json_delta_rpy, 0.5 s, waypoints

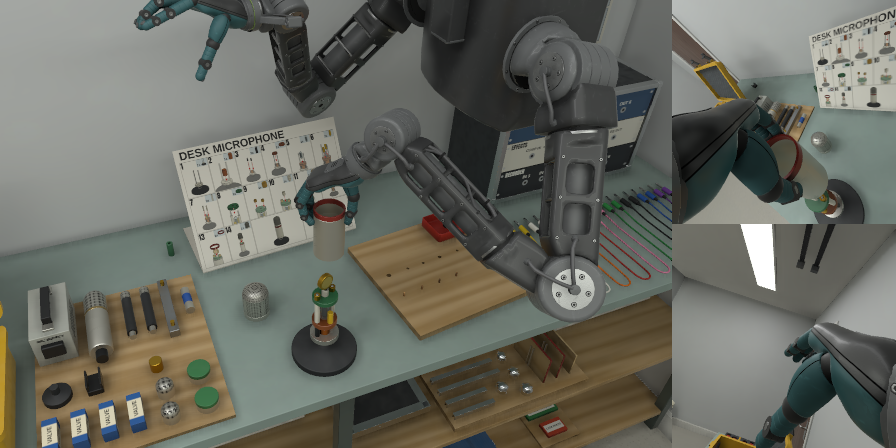R 583 -62 629, 76 30 -57, 61 -7 79, 96, tips 15 -12 123, 21 106 124, 4 106 125, -13 107 122. L 375 92 342, 0 0 -100, -76 65 0, 52, tips 15 -13 124, 21 -81 125, 4 -81 125, -12 -74 122. Base. Camera 734 885 1009, -33 -71 -62, -91 41 2

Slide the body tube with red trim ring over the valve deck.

{"right": {"position": {"x": -0.4, "y": -0.3, "z": -0.4}, "thumb": {"thumb_x": 0.0, "thumb_y": 0.1, "thumb_z": 0.0}}, "left": {"position": {"x": 18.1, "y": 24.2, "z": -22.0}, "rotation": {"roll": -0.4, "pitch": -0.4, "yaw": 0.3}, "grip": 0.39, "thumb": {"thumb_x": 1.3, "thumb_y": -22.2, "thumb_z": -3.9}, "index": {"index_x": -0.5, "index_y": 14.3, "index_z": -1.8}, "middle": {"middle_x": 0.4, "middle_y": 8.0, "middle_z": -1.4}, "ring": {"ring_x": 0.0, "ring_y": 0.1, "ring_z": 0.0}}, "base": {"forward": -0.5, "left": 0.1, "turn_left": 0.0}}
